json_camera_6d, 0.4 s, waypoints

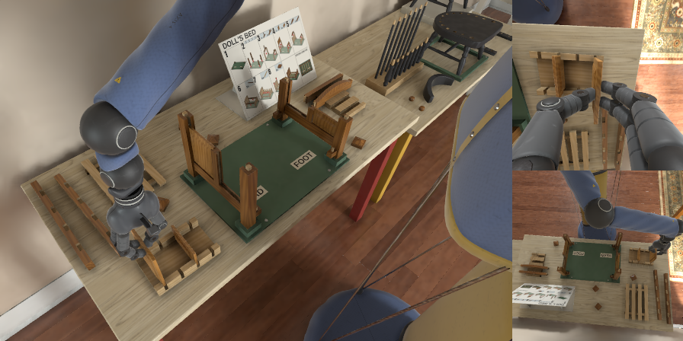R -272 176 848, -9 68 73, -76 42 -49, 2, tips 0 -13 176, 15 11 178, -15 11 178. Base. Camera 1694, 2 -64 -77
{"arm": {"position": [-0.272, 0.176, 0.848], "rotation": [0.644, 0.596, -0.480, -0.760, 0.424, -0.493], "gripper": 0.002, "thumb": [0.000, -0.013, 0.176], "index": [0.015, 0.011, 0.178], "middle": [-0.015, 0.011, 0.178]}, "base": [0.000, 0.000, 0.000]}

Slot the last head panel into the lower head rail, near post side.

{"arm": {"position": [-0.271, 0.150, 0.817], "rotation": [0.645, 0.600, -0.474, -0.758, 0.421, -0.498], "gripper": 0.000, "thumb": [0.000, 0.009, 0.165], "index": [0.015, -0.004, 0.170], "middle": [-0.015, -0.008, 0.169]}, "base": [0.000, 0.000, -0.001]}
